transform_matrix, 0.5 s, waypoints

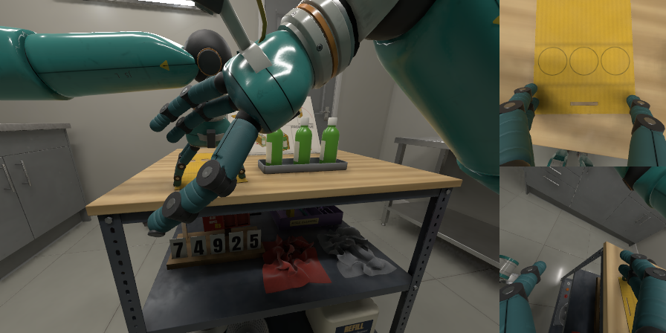R 349 71 885, 7 81 -59, 83 28 48, 109, tips 0 -64 146, 12 62 147, -12 62 147. L 564 75 798, 38 11 -92, 23 -97 -2, 126, tips 0 75 145, 12 -74 147, -12 -74 146. Base. Head -2 15. Camera 184 -3 922, 97 -3 -26, -4 -100 0
right matrix: -0.550 0.832 0.070 0.349 0.522 0.278 0.806 0.071 0.652 0.480 -0.587 0.885; gripper: 0.109; thumb: 0.000 -0.064 0.146; index: 0.012 0.062 0.147; middle: -0.012 0.062 0.147
left matrix: 0.896 0.228 0.382 0.564 0.201 -0.974 0.109 0.075 0.397 -0.021 -0.918 0.798; gripper: 0.126; thumb: 0.000 0.075 0.145; index: 0.012 -0.074 0.147; middle: -0.012 -0.074 0.146
base: 0.000 0.000 0.000
head: -0.036 0.263

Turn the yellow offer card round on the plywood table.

right matrix: -0.550 0.832 0.069 0.349 0.522 0.278 0.806 0.071 0.652 0.480 -0.587 0.885; gripper: 0.110; index: 0.012 0.063 0.147; middle: -0.012 0.063 0.147
left matrix: 0.840 0.459 0.290 0.583 0.430 -0.888 0.160 0.083 0.331 -0.010 -0.944 0.794; middle: -0.012 -0.074 0.147
head: -0.038 0.263
